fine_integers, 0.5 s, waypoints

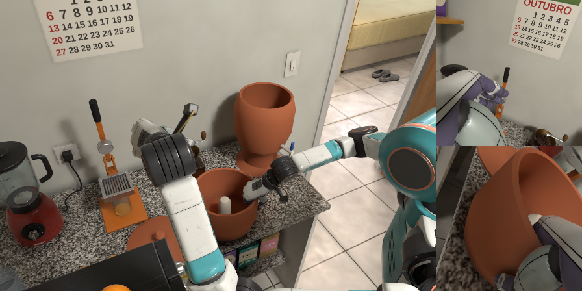R 440 -258 882, -8 -17 -98, 94 31 -12, 3, tips 16 35 122, 21 53 121, 6 53 123, -13 54 119, -28 52 107. L 602 26 1381, -2 -79 -61, -99 10 -9, 93, tips 15 10 122, 21 -103 119, 4 -105 123, -13 -106 119, -28 -101 98. Camera 300 534 1820, 26 -73 -63, -94 -34 0
43982,-25837,88173,18053,25100,-2806,350,1567,3465,12166,2090,5293,12053,627,5337,12297,-1259,5365,11901,-2779,5202,10666,60172,2610,138129,15590,-18008,8633,9310,1497,969,12203,2128,-10338,11906,397,-10490,12291,-1257,-10562,11937,-2836,-10150,9843

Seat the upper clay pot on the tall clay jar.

44209,-25804,90707,17743,24360,-1498,0,2168,7667,9469,1933,3147,11033,484,3891,11488,-1153,4854,11700,-2670,4985,10595,60161,2596,138135,15589,-18011,8637,9310,1497,969,12203,2128,-10338,11906,397,-10490,12291,-1257,-10562,11936,-2836,-10150,9842
